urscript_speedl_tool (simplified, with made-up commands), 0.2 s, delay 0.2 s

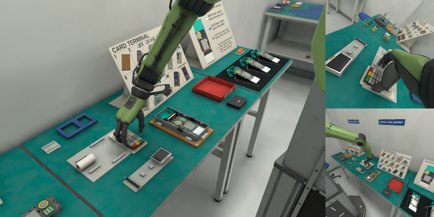R -102 577 671, -1 100 1, -67 0 -74, 63, tips 15 8 125, 24 85 125, 6 86 126, -10 40 66. Base. Camera 1443, 0 57 82, 100 0 0

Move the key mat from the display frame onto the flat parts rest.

speedl(in_tool([-0.003, -0.003, 0.012, 0.00, 0.00, 0.00]), a=5)
rq_move(87)
set_thumb([0.000, 0.000, 0.000])
set_index([0.000, 0.000, 0.000])
set_middle([0.000, 0.000, 0.000])
set_ring([0.000, 0.000, 0.000])
set_base([0.000, 0.000, 0.00])
